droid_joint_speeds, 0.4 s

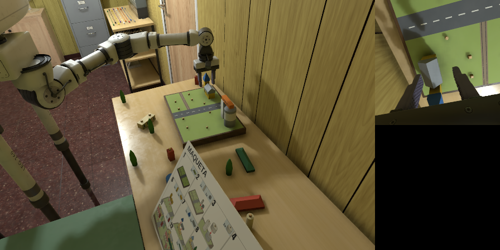R joints -50 96 94 58 83 89 75, 860 237 116, 0 0 -100, -99 -12 0, 54. Torso joints 607. Base. Camera 646 -781 686, 8 78 -62, 98 -16 -8

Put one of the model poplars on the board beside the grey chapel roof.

[-0.59, 0.12, -0.09, 1.32, -0.05, -0.08, -0.72, 0.59, 0.000, 0.000, 0.000, 0.000]
